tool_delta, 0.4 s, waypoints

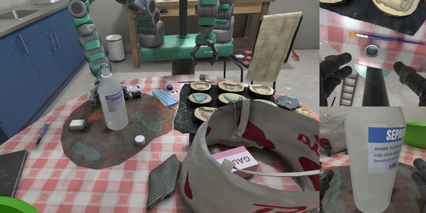R -201 418 624, 37 14 -92, -92 -8 -38, 123, tips 0 -70 145, 12 70 146, -12 69 147. L 196 420 926, 0 100 -1, -100 0 -5, 64, tips 0 41 145, 12 -40 146, -12 -40 147. Camera 515, -3 59 81, 100 5 0

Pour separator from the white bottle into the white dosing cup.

R522503452502485508503t500498500i500502500m500502500 L499499467501499500506t500503500i500498500m500497500
